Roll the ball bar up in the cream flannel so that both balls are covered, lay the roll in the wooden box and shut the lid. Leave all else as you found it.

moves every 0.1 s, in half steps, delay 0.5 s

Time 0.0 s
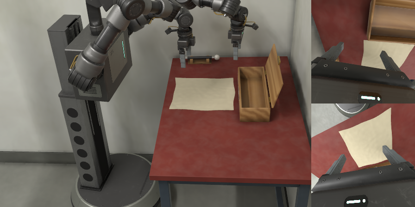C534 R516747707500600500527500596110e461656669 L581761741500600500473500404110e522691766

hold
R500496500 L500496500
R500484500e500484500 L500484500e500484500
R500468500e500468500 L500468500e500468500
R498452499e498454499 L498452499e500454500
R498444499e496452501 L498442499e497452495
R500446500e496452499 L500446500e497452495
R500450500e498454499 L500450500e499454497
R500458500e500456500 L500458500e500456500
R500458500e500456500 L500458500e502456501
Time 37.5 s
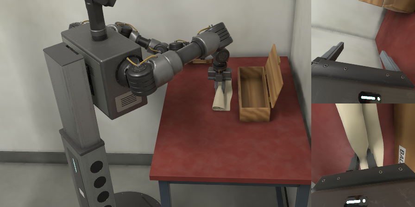C534 R555794707500600501598500479022e547693653 L560761768600500503500600500110e434738781

hold
R500478500
R500454500
R503424499
R504406495
R518394489 L499498497
R535392482500498500500
R562400472500496500500
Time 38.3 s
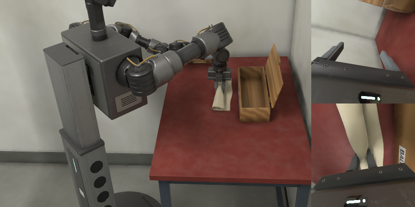C534 R555793707500600500598500479021e547692653 L560761768600500503500600500110e434738781

R582414462500494500500
R602444452498494499500
R613474447498492499500e513506481
R612504449500492500500e519538494
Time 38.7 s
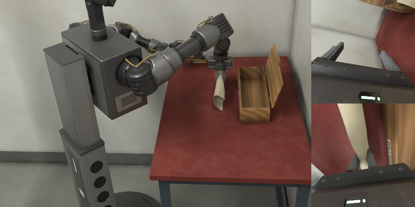C534 R557776706500600501598500479021e547681649 L560761768600500503500600500110e434738781

R602522454500492500500e516550501
R579526465e509548509
R552518477499496497500e503536511
R525508489e502524507
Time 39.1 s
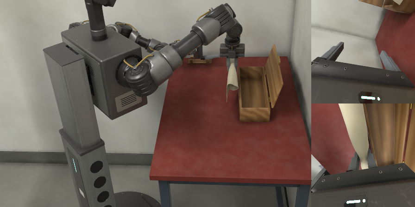C534 R572759699500600501598500482021e548671643 L560761768600500503500600500110e434738781

R508502496e501512503
hold
R498500499500500500500
hold
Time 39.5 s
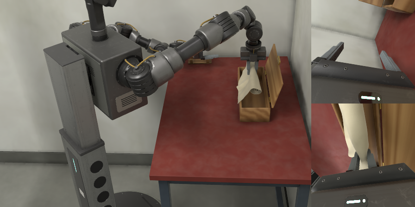C534 R592762690500600501599501487021e551679643 L560761768600500503500600500110e434738781

hold
hold
R500498500
hold
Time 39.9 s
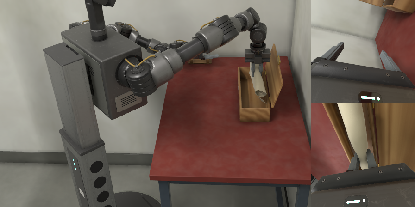C534 R595763689501600500599499488021e551682644 L560761768600500503500600500110e434738781

hold
hold
hold
hold
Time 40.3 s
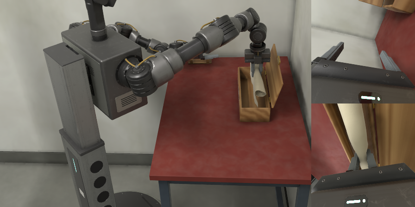C534 R595763689501600500599499488021e551682644 L560761768600500503500600500110e434738781

hold
hold
hold
hold
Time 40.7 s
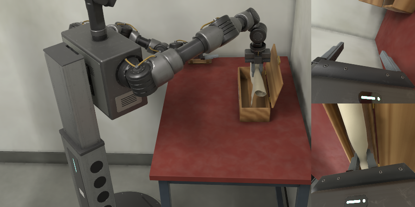C534 R595763689501600500599499488021e551682644 L560761768600500503500600500110e434738781

hold
hold
hold
hold
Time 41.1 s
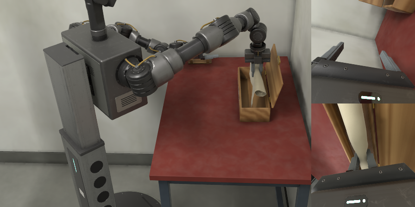C534 R595763689501600500599499488021e551682644 L560761768600500503500600500110e434738781

hold
hold
hold
hold
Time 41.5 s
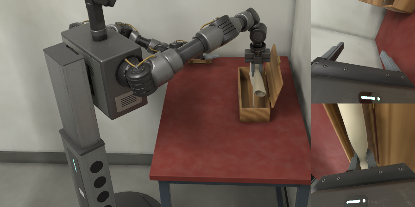C534 R595763689501600500599499488021e551682644 L560761768600500503500600500110e434738781

hold
hold
hold
hold
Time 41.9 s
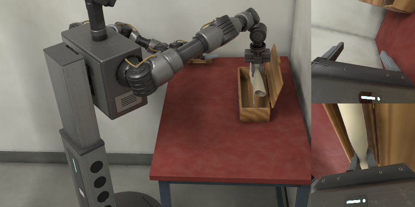C534 R595763689501600500599499488021e551682644 L560761768600500503500600500110e434738781

hold
hold
hold
hold
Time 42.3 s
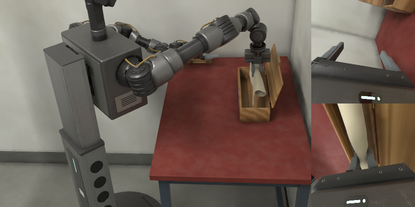C534 R595763689501600500599499488021e551682644 L560761768600500503500600500110e434738781

R498520499499500502500
R498544499
R498572499
R502582501
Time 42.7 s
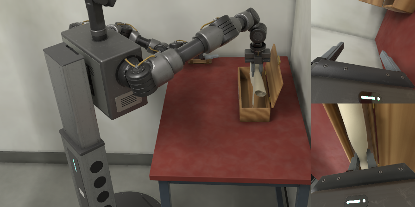C534 R595763689501600500599499488021e551682644 L560761768600500503500600500110e434738781

R498582499e505562504
R496572499
R489554501
R485542501
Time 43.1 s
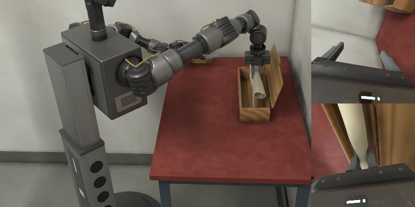C534 R595768689500600500599500488021e551685645 L560761768600500503500600500110e434738781

R480534502
R480530502500500500529
R487518502
hold
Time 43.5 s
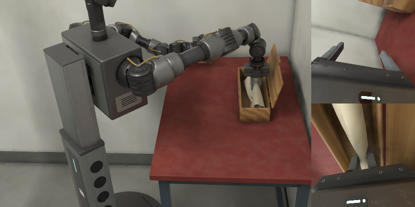C534 R595784689500600500599500488021e552696645 L560761768600500503500600500110e434738781

hold
hold
hold
hold
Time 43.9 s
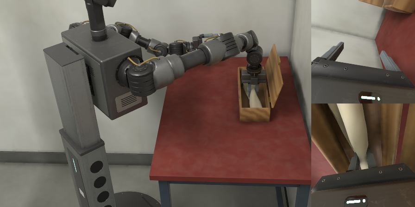C534 R592791689500600500599500488021e553700644 L560761768600500503500600500110e434738781

hold
hold
hold
R500478500
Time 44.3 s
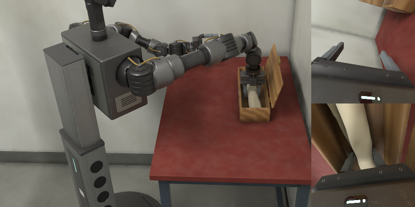C534 R591792689500600500599500488050e553701644 L560761768600500503500600500110e434738781

R500450500
R500414500
R500390500500500500505
R507374498499500496500
R516368497499500491500
R531366496497500482500
R549368493496500473500
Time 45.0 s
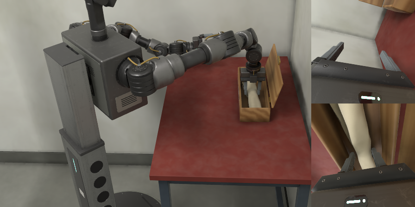C534 R591786689500600500599500488050e553698643 L560761768600500503500600500110e434738781

R575386491495500458500
R592412489492500447500
R590444490492500447500
R570468492495500458500
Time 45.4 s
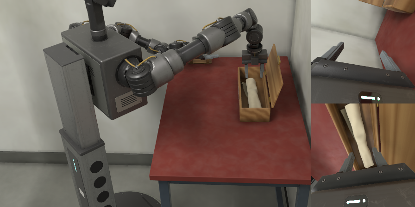C534 R593761689504600500599496488055e552682641 L560761768600500503500600500110e434738781

R539488496497500476500
R516496497
hold
R500500500
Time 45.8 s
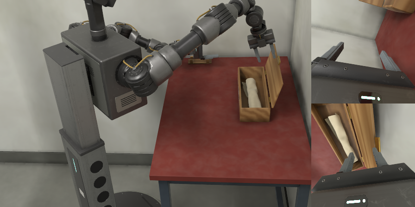C534 R608740687533594496594467489055e548669641 L560761768600500503500600500110e434738781

hold
R504510499
R513528498
R520544496500500500485
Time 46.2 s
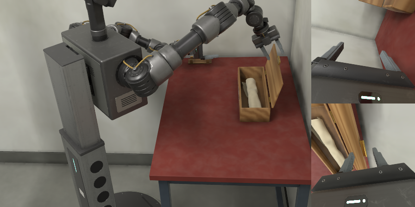C534 R615737686546588494588453489055e547668641 L560761768600500503500600500110e434738781

R522550497
R504538499499500497500e513530494
R476518503499500496500
R446500505501500492490
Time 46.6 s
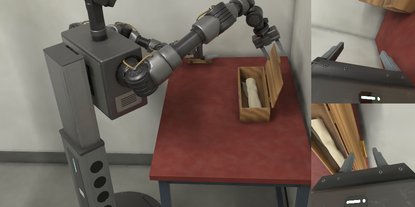C534 R616738686546588494588453489055e548668641 L560761768600500503500600500110e434738781

R424494506499500489500
R413500509499500489500
R414508511497500489500
R416518512497500489500
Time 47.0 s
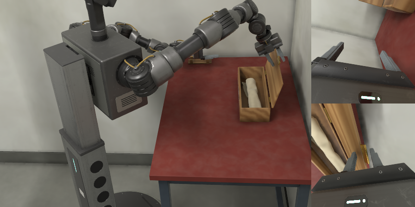C534 R618747686547588494587453490040e550674642 L560761768600500503500600500110e434738781

R419530509497500489500e480488527
R423542508497500489500e475494538
R430552506497500489500e473506548
R439562507497500489500e471516556
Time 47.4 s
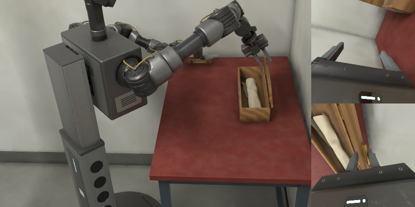C534 R603747687554584494584446490030e551670637 L560761768600500503500600500110e434738781

R449568506499500489500e472528558
R461566504499500489500
R472558503499500491500 L501500498
R483546501498500493500
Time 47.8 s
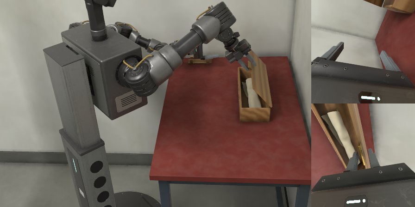C534 R588753689561579493579439491030e547667641 L560761768600500503500600500110e434738781

R489538503499500496500 L500498500
R491532501499500496500
R493528502499500496500
R496522501
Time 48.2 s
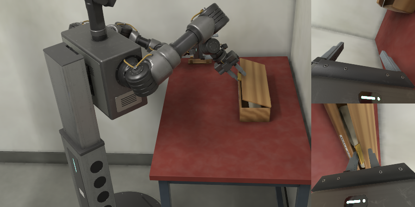C534 R578766690567574492574433491030e542673652 L560761768600500503500600500110e434738781

R498512499501500498500
hold
hold
hold
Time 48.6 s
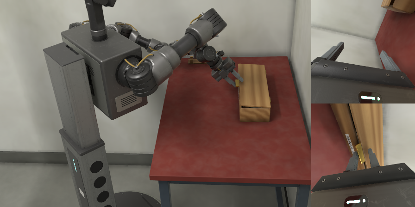C534 R576774691569572492571430492030e541680657 L560761768600500503500600500110e434738781

R485482501500500500515
R471462505499500504540e481458506
R465432505501500515540e489426484
R468410502504500527540e503408454
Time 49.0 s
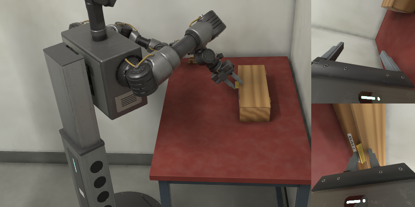C534 R576776691570571492570429491030e540683658 L560761768600500503500600500110e434738781

R475394500504500537540e515400425
R478390501505500542540e504396423
R484406499504500537529e498418436
R487430502504500527500 L500500500
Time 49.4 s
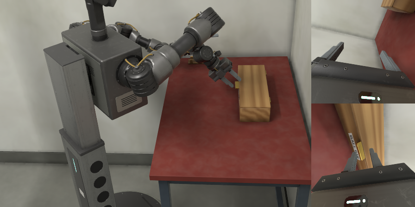C534 R572771691569572492572431492045e539679659 L560761768600500503500600500110e434738781

R491466501501500515500
L499500502
R502500501
hold
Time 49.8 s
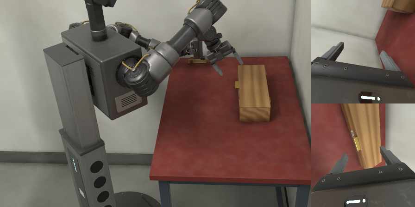C534 R567751692550587494586450490103e539660647 L560760768600500503500600500110e434738781

L501500498
R499500497
hold
R500500500
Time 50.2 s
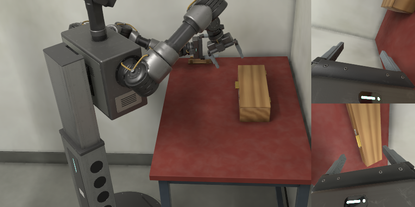C534 R565745692541591495590458490110e539653641 L560761768600500503500600500110e434738781

hold
L498498499
hold
hold
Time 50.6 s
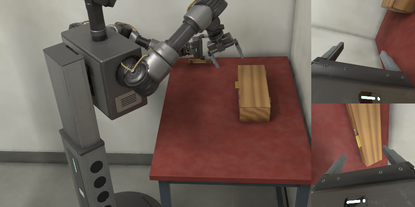C534 R566745692542591495590458490110e539653641 L560761768600500503500600500110e434738781

L500500500
hold
hold
hold
hold
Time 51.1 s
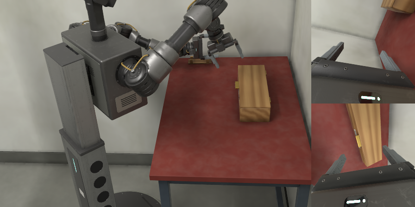C534 R566745692541591495590458490110e539653641 L560761768600500503500600500110e434738781

L500500500
hold
hold
hold
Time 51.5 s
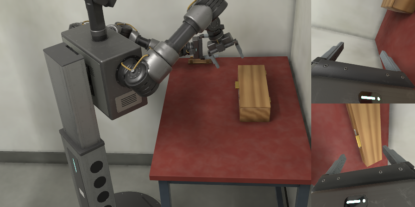C534 R566745692541591495590458490110e539653641 L560761768600500503500600500110e434738781

done
